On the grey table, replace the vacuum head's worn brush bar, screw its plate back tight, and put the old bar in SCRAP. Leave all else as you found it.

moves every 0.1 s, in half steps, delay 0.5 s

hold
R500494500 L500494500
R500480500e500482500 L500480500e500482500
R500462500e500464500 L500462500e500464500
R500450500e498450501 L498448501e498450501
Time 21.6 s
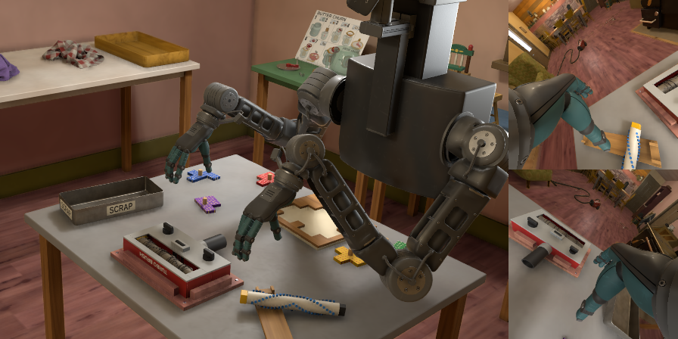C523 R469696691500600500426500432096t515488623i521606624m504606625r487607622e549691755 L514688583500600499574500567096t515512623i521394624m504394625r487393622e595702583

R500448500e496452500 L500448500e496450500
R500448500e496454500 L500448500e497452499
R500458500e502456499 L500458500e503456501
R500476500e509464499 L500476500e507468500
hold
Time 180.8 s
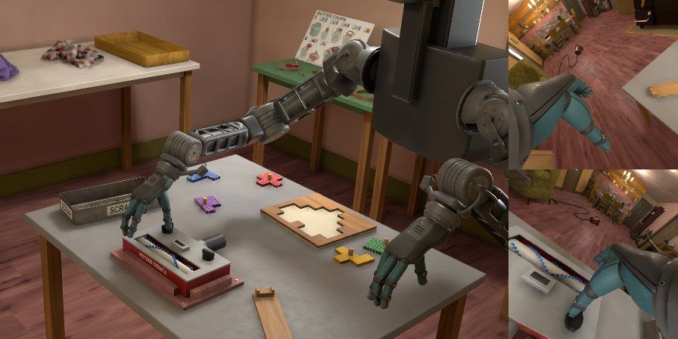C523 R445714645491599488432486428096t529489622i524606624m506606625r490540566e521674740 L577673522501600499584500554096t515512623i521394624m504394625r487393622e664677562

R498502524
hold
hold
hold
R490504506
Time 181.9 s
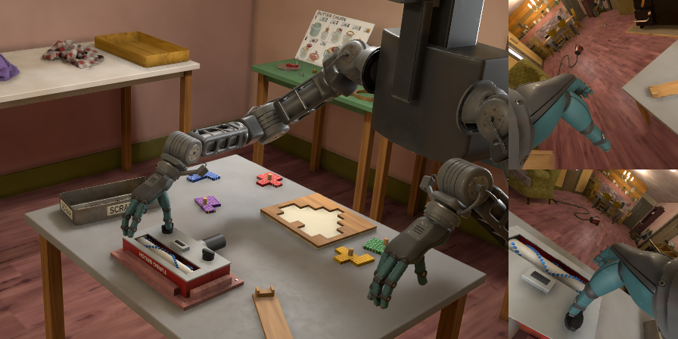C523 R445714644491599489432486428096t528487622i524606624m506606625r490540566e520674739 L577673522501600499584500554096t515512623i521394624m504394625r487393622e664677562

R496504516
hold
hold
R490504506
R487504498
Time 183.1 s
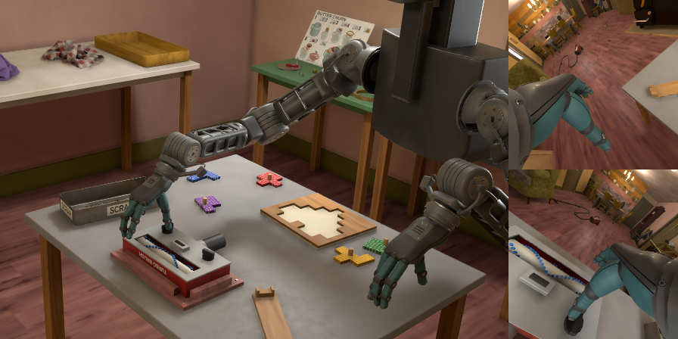C523 R445714644491599489432486428096t528485621i524606624m506606625r490540566e520674739 L577673522501600499584500554096t515512623i521394624m504394625r487393622e664677562

R491504505
R487504498
R489504504
R494502517
R500500523
R500502523
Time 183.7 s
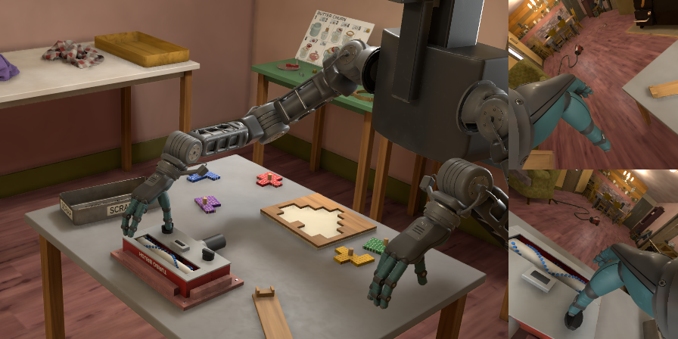C523 R445714645491599488432486428096t529490623i524606624m506606625r490540566e521674740 L577673522501600499584500554096t515512623i521394624m504394625r487393622e664677562

R498504520
hold
hold
R504504500
R512504486
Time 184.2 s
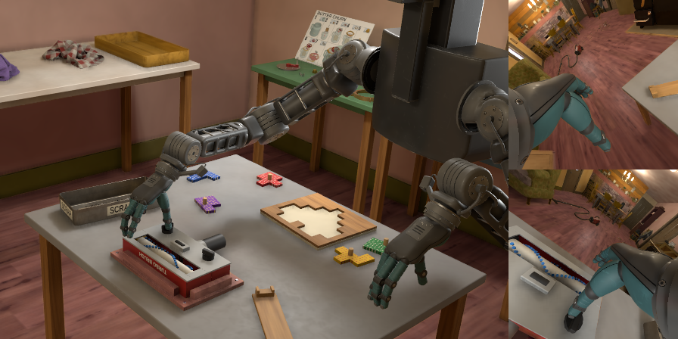C523 R445714645491599488432485428096t529489623i524606624m506606625r490540566e521674740 L577673522501600499584500554096t515512623i521394624m504394625r487393622e665677562

R515504477
R510502478t490495497
R503500482t494497498
R496500486
R490500494t503501502
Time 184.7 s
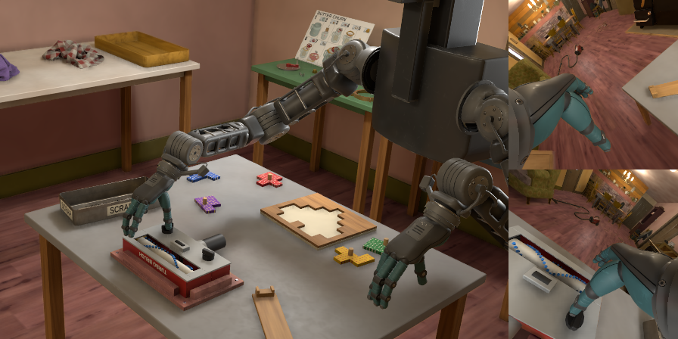C523 R447714644491599489432486428096t523489623i524606624m506606625r490540566e521675739 L576673522501600499584500554096t515512623i521394624m504394625r487393622e664677562

R486500504t502503503
R485500509t503502502
R486500511t501502501
R489502509t498502500
Rt496503501
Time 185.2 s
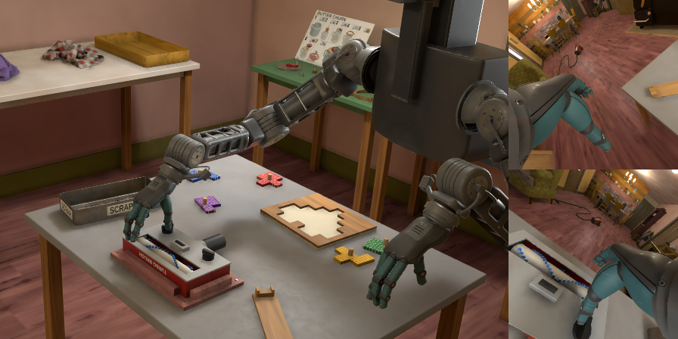C523 R447714640491599490433486427096t513485621i524606624m506606625r490540566e520675736 L576673522501600499584500554096t515512623i521394624m504394625r487393622e664677562

hold
Rt494502500
Rt494500500
Rt494500499
Rt494499499
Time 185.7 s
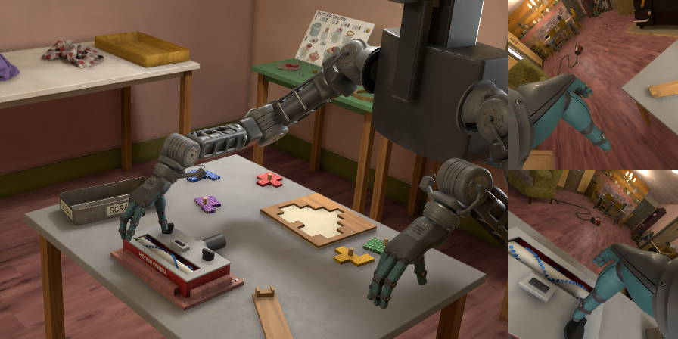C523 R444714641491599490433486427096t519487623i524606624m506606625r490540566e520674736 L577673522501600499584500554096t515512623i521394624m504394625r487393622e664677562

hold
Rt495498499
hold
Rt497498499
Rt497498499
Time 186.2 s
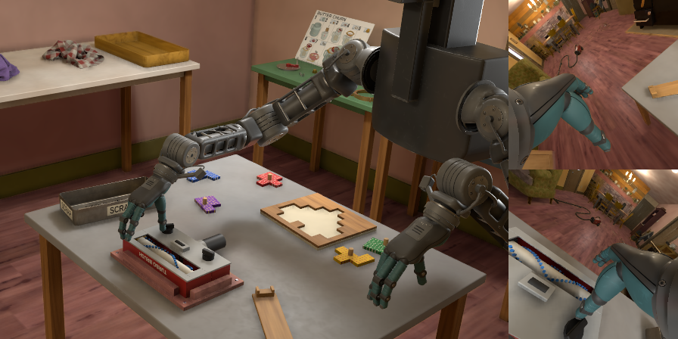C523 R444714642491599490433486427096t516490623i524606624m506606625r490540566e520674736 L576673522501600499584500554096t515512623i521394624m504394625r487393622e664677562

Rt496498499
hold
hold
Rt496497498
Rt497497498
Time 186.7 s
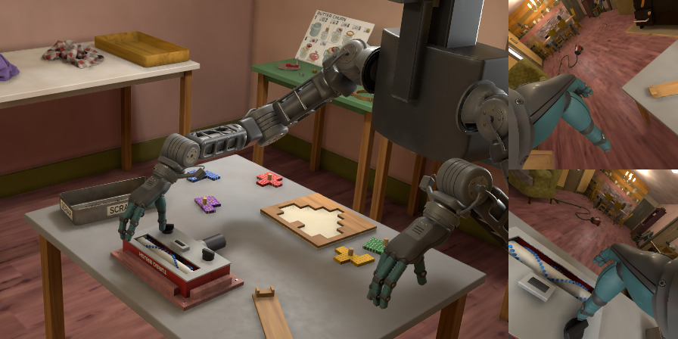C523 R444714642491599489433486427096t514489623i524606624m506606625r490540566e520674736 L576673522501600499584500554096t515512623i521394624m504394625r487393622e664677562

R499498503
R496500509t501497498
R493500516t499497498
R494500517t501497499
R497500514t499497499
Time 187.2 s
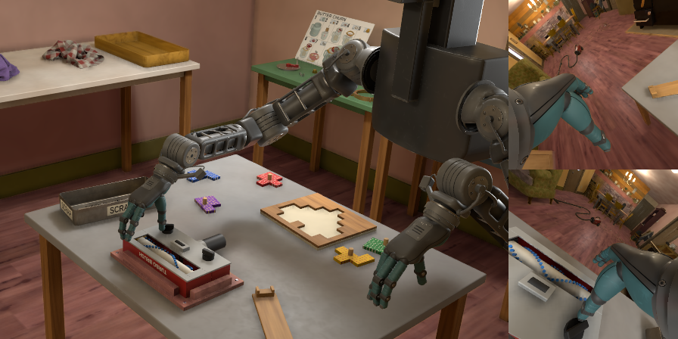C523 R444714642491599489433486427096t512489622i524606624m506606625r490540566e520674736 L576673522501600499584500554096t515512623i521394624m504394625r487393622e664677562

Rt498497499
Rt498497498
Rt499497499
Rt497497498
Rt498497499
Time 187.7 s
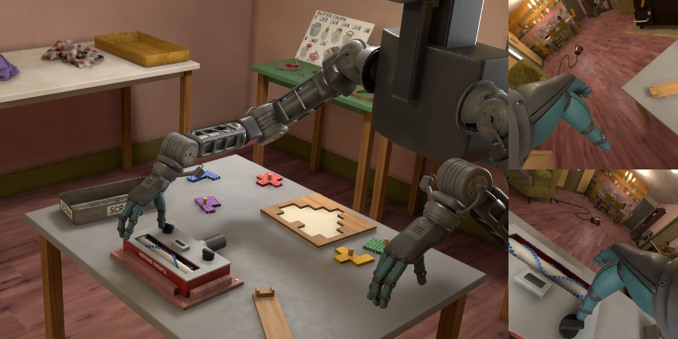C523 R443714644491599489433486427096t515488622i524606624m506606625r490540566e520674738 L576673522501600499584500554096t515512623i521394624m504394625r487393622e664677562

R501500506t496497499
R503498512t498497499
R503500517
R505500516
Rt498496498
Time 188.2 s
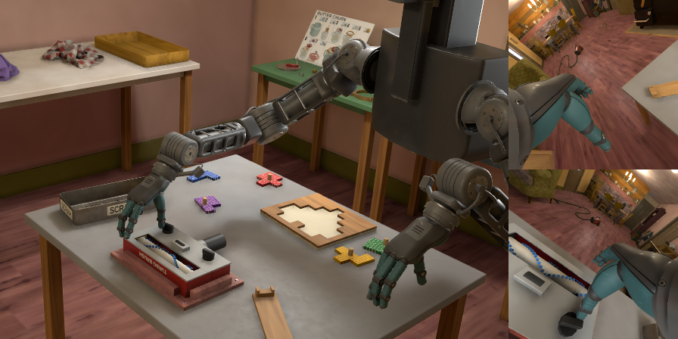C523 R443715644491599489433486427096t514488622i524606624m506606625r490540566e520674738 L576673522501600499584500554096t515512623i521394624m504394625r487393622e664677562

R505500504t501496499
Rt499496499
Rt501496499
Rt499497499
R503502501t500497499
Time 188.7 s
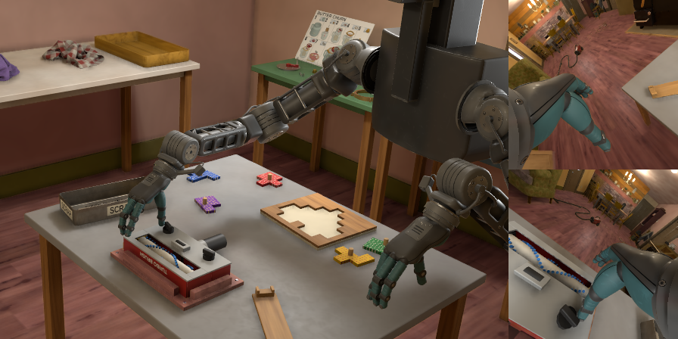C523 R444714647490599489433486427096t512488622i524606624m506606625r490540566e520674741 L576673522501600499584500554096t515512623i521394624m504394625r487393622e664677562

R508502505
R512502509t498498499
R513500511
R510500506
hold
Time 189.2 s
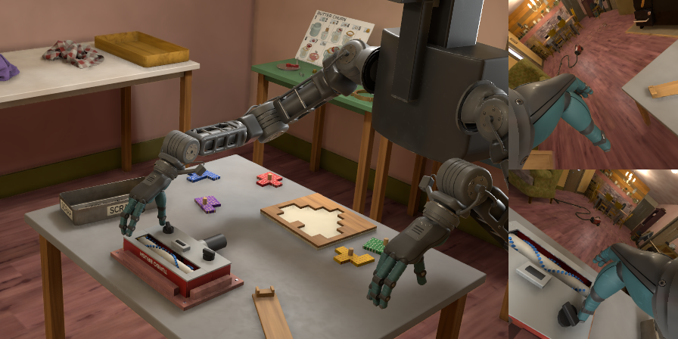C523 R444714647491599489433486427096t511487622i524606624m506606625r490540566e521674741 L576673522501600499584500554096t515512623i521394624m504394625r487393622e664677562

Rt502498500
R503500501t502499500
Rt503499500
Rt504499500
Rt506498500
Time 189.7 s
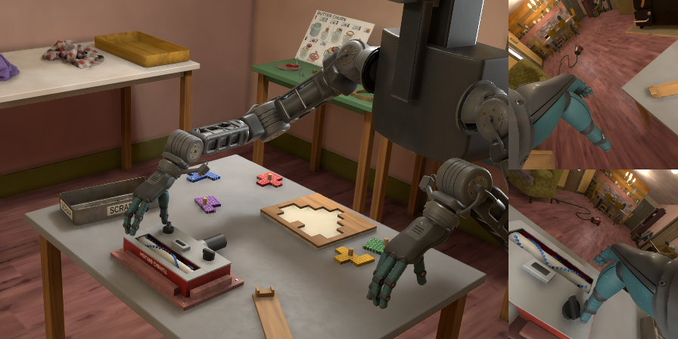C523 R446714649490599490433486427096t508488622i524606624m506606625r490540566e522674743 L576673522501600499584500554096t515512623i521394624m504394625r487393622e664677562

Rt506499500
Rt504499500
R503500498t504500499
R511500498t504499499
R515500498
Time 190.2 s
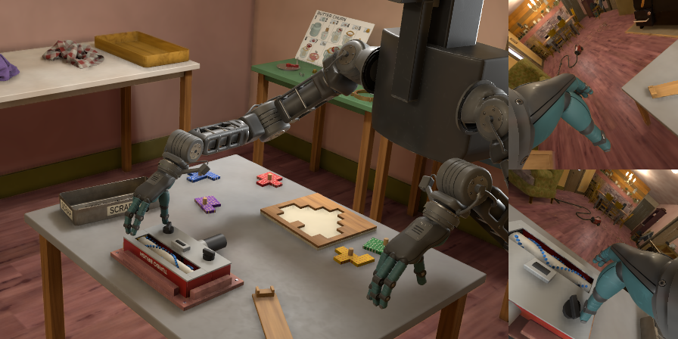C523 R446714649491599490433486427096t509488622i524606624m506606625r490540566e522674743 L576673522501600499584500554096t515512623i521394624m504394625r487393622e664677562

R517500497t504496499
R510500497
R505500497t504497499
Rt505498499
Rt505498499
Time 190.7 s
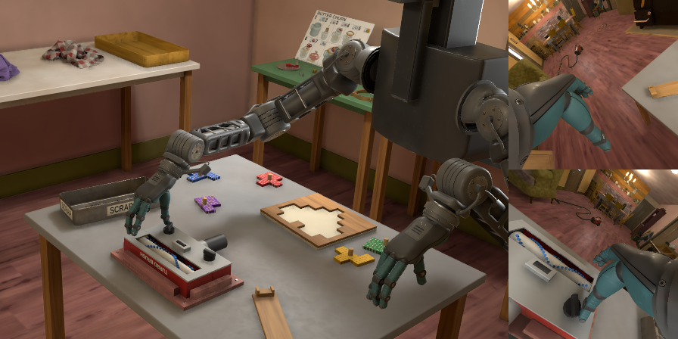C523 R448715649491599489434486427096t512488621i524606624m506606625r490540566e522674744 L576673522501600499584500554096t515512623i521394624m504394625r487393622e664677562

hold
hold
Rt505498499
hold
R505500497t505498500
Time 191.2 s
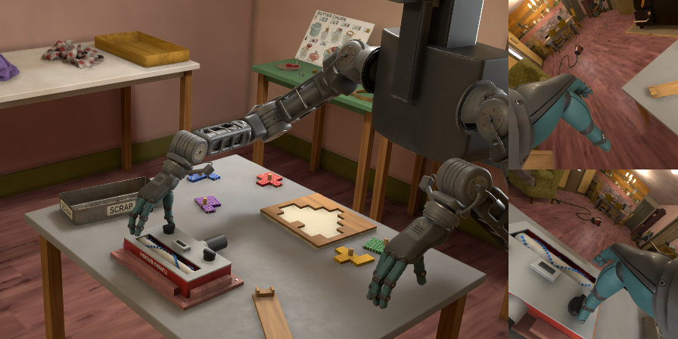C523 R449715649490599489434486427096t513486621i524606624m506606625r490540566e523674744 L576673522501600499584500554096t515512623i521394624m504394625r487393622e664677562

R511500491
R513500487
R512500488
R507500491
Rt505500500
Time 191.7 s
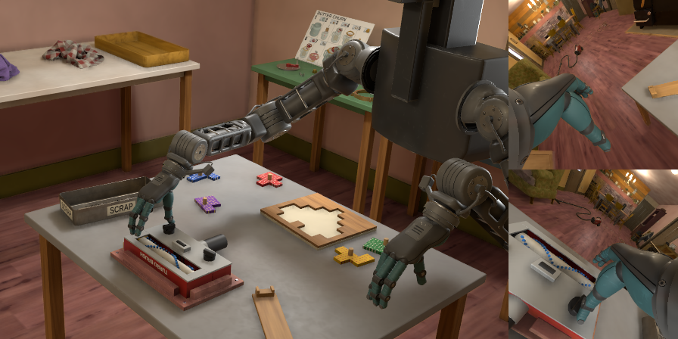C523 R449715649490599489434486427096t514485620i524606624m506606625r490540566e523674744 L576673522501600499584500554096t515512623i521394624m504394625r487393622e664677562

hold
hold
hold
R504502491
R504502484
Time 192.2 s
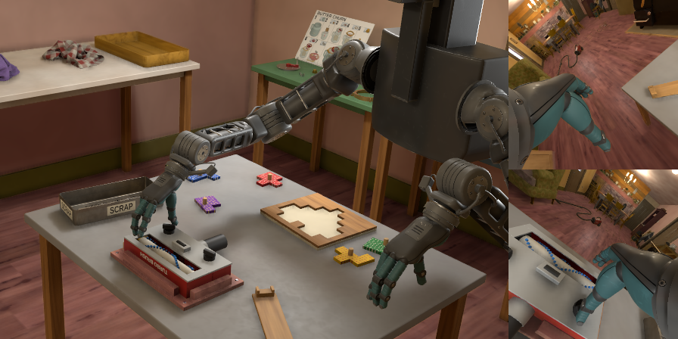C523 R451714647491599490434486427096t515483620i524606624m506606625r490540566e523675744 L576673522501600499584500554096t515512623i521394624m504394625r487393622e664677562

R503502482t503501501
R501502486500502500500
Rt503502501
hold
hold
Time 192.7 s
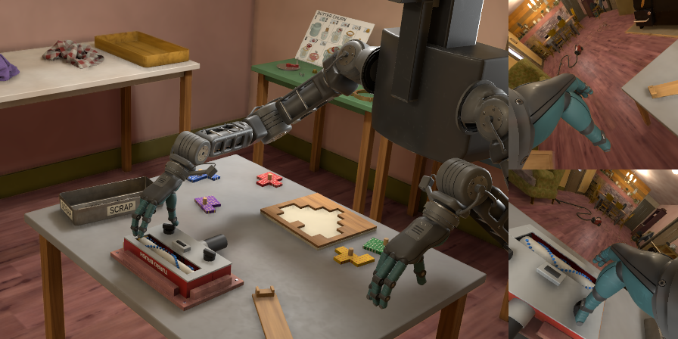C523 R451714645491599490434486427096t515483619i524606624m506606625r490540566e523675743 L576673522501600499584500554096t515512623i521394624m504394625r487393622e664677562

R498500492t503502501
R496500486
R494500485
R493500488t502503502
hold
hold
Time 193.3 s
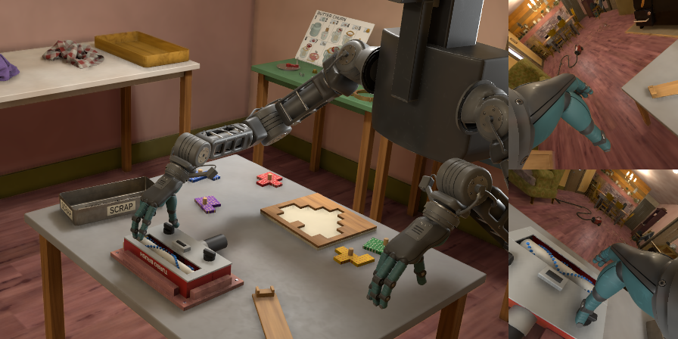C523 R451715644491599490433486427096t515481619i524606624m506606625r490540566e523676741 L576673522501600499584500554096t515512623i521394624m504394625r487393622e664677562

Rt501504502
Rt500504501
hold
R496500498t500503501
R488500495t500501501
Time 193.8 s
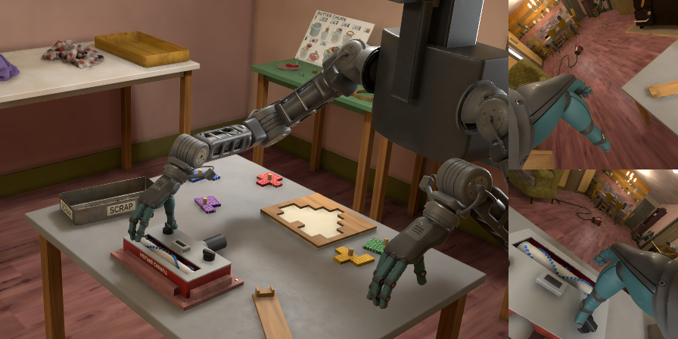C523 R450714641491599490433486427096t516481619i524606624m506606625r490540566e522676738 L576673522501600499584500554096t515512623i521394624m504394625r487393622e664677562

R483500494t499502502
R484500496t499504502
R488500500
Rt497505502
hold
Rt496504502
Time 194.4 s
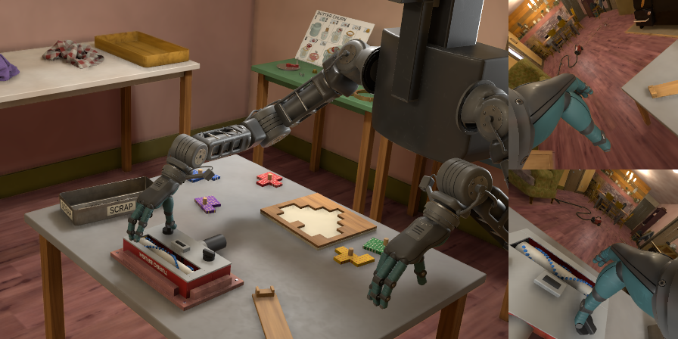C523 R449714641491599490433486427096t517479618i524606624m506606625r490540566e521676737 L577673522501600499584500554096t515512623i521394624m504394625r487393622e664677562

Rt495504501
hold
Rt495504501
R490500503t495503501
R484500505
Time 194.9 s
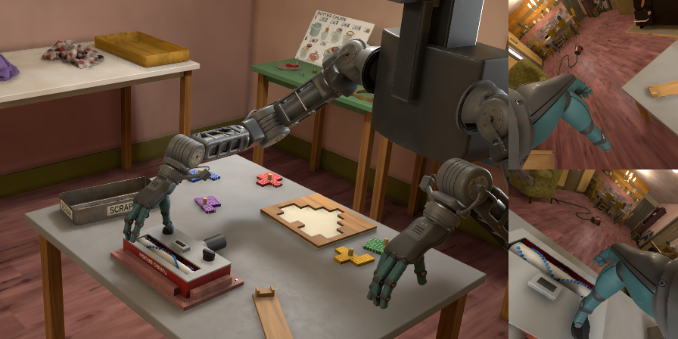C523 R448714641491599490433486427096t517481619i524606624m506606625r490540566e521675736 L577673522501600499584500554096t515512623i521394624m504394625r487393622e664677562

R484500507t495503501
R486500508t495504502
Rt493504502
hold
Rt491505501
